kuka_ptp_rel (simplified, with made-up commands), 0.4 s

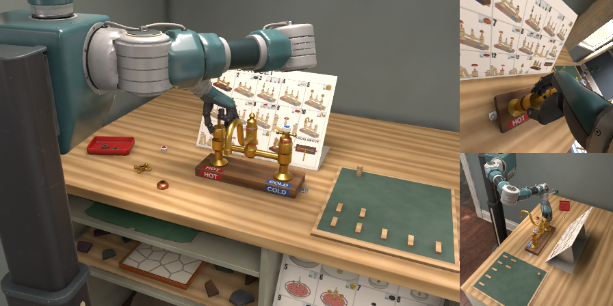R joints 89 45 -108 117 51 -97 129, 495 -184 1007, -1 0 -100, 60 -80 0, 30, tips 15 23 124, 24 68 125, 6 68 125, -10 42 56, -22 42 51. Torso joints 808. Base. Camera -636 -498 1512, 87 22 -45, 25 -97 2

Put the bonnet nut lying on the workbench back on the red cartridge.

PTP_REL {A1 0.75, A2 0.03, A3 -0.38, A4 0.06, A5 0.50, A6 0.17, A7 -0.05}
GRIP(15.0)
SET_torso({t1 -4.6})
